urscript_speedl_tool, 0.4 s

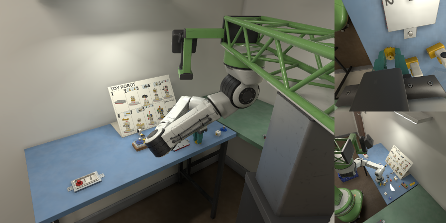R 176 714 1009, 6 100 4, -57 0 83, 22. Base. Camera 733, 0 47 88, 100 -1 0

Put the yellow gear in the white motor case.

speedl(in_tool([0.001, 0.000, 0.002, 0.00, 0.00, 0.00]), a=5)
rq_move(254)
set_base([0.000, 0.000, 0.000])
